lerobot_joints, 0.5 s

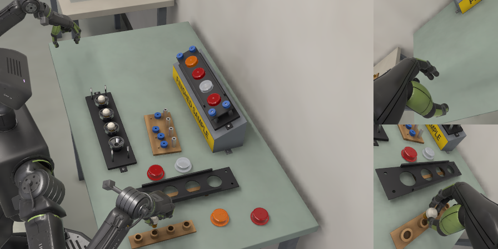R joints 118 110 -89 131 101 -80 1, 298 -386 77, 0 0 -100, 93 38 0, 17, tips 15 31 124, 24 63 126, 6 62 125, -10 40 60, -21 40 54. L joints 120 97 -87 110 91 -86 10, 368 473 135, 1 1 -100, -100 4 -1, 62, tips 15 -8 124, 24 -85 125, 7 -85 125, -10 -40 66, -21 -39 60. Torso joints 301. Base. Camera -94 -1113 1261, 40 60 -70, 86 -51 5
{"right_j1.pos": 117.9, "right_j2.pos": 109.6, "right_j3.pos": -89.1, "right_j4.pos": 130.6, "right_j5.pos": 100.5, "right_j6.pos": -79.7, "right_j7.pos": 1.2, "right_grip.pos": 17, "right_thumb_x.pos": 14.9, "right_thumb_y.pos": 31.2, "right_thumb_z.pos": 123.8, "right_index_x.pos": 24.5, "right_index_y.pos": 63.4, "right_index_z.pos": 125.5, "right_middle_x.pos": 6.4, "right_middle_y.pos": 62.3, "right_middle_z.pos": 124.9, "right_ring_x.pos": -9.7, "right_ring_y.pos": 39.9, "right_ring_z.pos": 59.6, "right_little_x.pos": -21.1, "right_little_y.pos": 39.9, "right_little_z.pos": 54.0, "left_j1.pos": 120.4, "left_j2.pos": 97.3, "left_j3.pos": -87.0, "left_j4.pos": 110.0, "left_j5.pos": 90.7, "left_j6.pos": -85.6, "left_j7.pos": 10.3, "left_grip.pos": 65, "left_thumb_x.pos": 14.5, "left_thumb_y.pos": -8.1, "left_thumb_z.pos": 124.3, "left_index_x.pos": 23.8, "left_index_y.pos": -85.2, "left_index_z.pos": 125.5, "left_middle_x.pos": 6.6, "left_middle_y.pos": -85.4, "left_middle_z.pos": 125.1, "left_ring_x.pos": -10.1, "left_ring_y.pos": -40.5, "left_ring_z.pos": 66.2, "left_little_x.pos": -20.9, "left_little_y.pos": -39.5, "left_little_z.pos": 59.7, "t1.pos": 300.8, "forward.pos": 0.0, "left.pos": 0.0, "turn_left.pos": 0.0}

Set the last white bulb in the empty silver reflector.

{"right_j1.pos": 114.6, "right_j2.pos": 87.1, "right_j3.pos": -87.1, "right_j4.pos": 129.9, "right_j5.pos": 103.1, "right_j6.pos": -73.7, "right_j7.pos": 10.2, "right_grip.pos": 2, "right_thumb_x.pos": 16.0, "right_thumb_y.pos": 45.9, "right_thumb_z.pos": 119.2, "right_index_x.pos": 23.0, "right_index_y.pos": 55.3, "right_index_z.pos": 123.3, "right_middle_x.pos": 6.3, "right_middle_y.pos": 55.2, "right_middle_z.pos": 122.0, "right_ring_x.pos": -9.6, "right_ring_y.pos": 41.7, "right_ring_z.pos": 55.9, "right_little_x.pos": -21.2, "right_little_y.pos": 40.9, "right_little_z.pos": 52.0, "left_j1.pos": 120.4, "left_j2.pos": 97.3, "left_j3.pos": -87.0, "left_j4.pos": 110.0, "left_j5.pos": 90.7, "left_j6.pos": -85.6, "left_j7.pos": 10.3, "left_grip.pos": 65, "left_thumb_x.pos": 14.6, "left_thumb_y.pos": -8.2, "left_thumb_z.pos": 124.4, "left_index_x.pos": 23.8, "left_index_y.pos": -85.6, "left_index_z.pos": 125.5, "left_middle_x.pos": 6.6, "left_middle_y.pos": -86.0, "left_middle_z.pos": 125.1, "left_ring_x.pos": -10.1, "left_ring_y.pos": -40.4, "left_ring_z.pos": 66.1, "left_little_x.pos": -21.3, "left_little_y.pos": -39.5, "left_little_z.pos": 58.9, "t1.pos": 300.8, "forward.pos": 0.0, "left.pos": 0.1, "turn_left.pos": 0.0}
